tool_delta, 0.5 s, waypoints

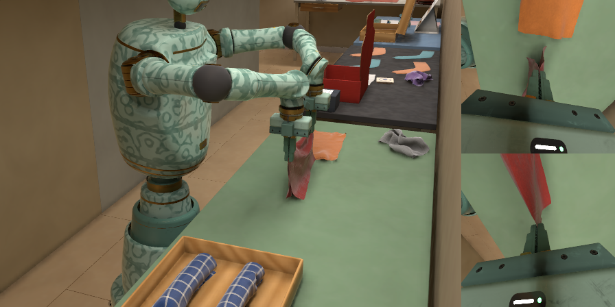R 167 574 1386, 0 100 0, 94 0 -34, 2. L 261 574 1630, -1 100 0, 93 1 -36, 2. Base. Camera 1512, 0 38 93, 100 0 0

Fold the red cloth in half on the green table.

R506549473499500500499 L508549473500500500499 B500500500
